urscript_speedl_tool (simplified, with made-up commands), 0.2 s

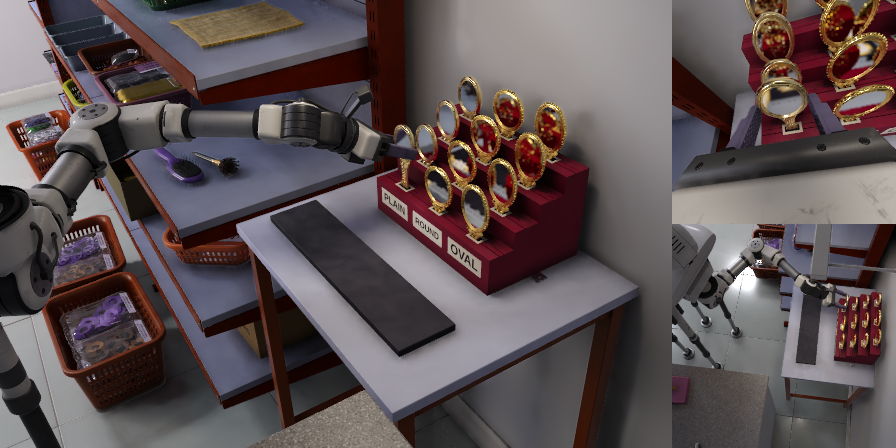R 76 572 1130, 77 46 43, 49 -1 -87, 66. Base. Camera 738, -4 55 84, 100 8 0

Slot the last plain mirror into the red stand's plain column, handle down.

speedl(in_tool([-0.051, 0.003, 0.025, 0.00, 0.00, 0.00]), a=5)
rq_move(121)
set_base([0.000, 0.000, 0.00])
